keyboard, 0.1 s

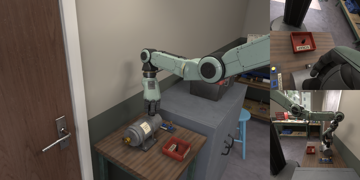R 93 516 922, -4 94 34, 10 34 -93, 42, tips 20 26 149, 30 87 150, 8 86 150, -13 48 80. Camera 673, 0 41 91, 100 -1 0

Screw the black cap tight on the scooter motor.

> q4 x9 thumb 0 1 0 index 0 -2 0 middle 0 -1 0
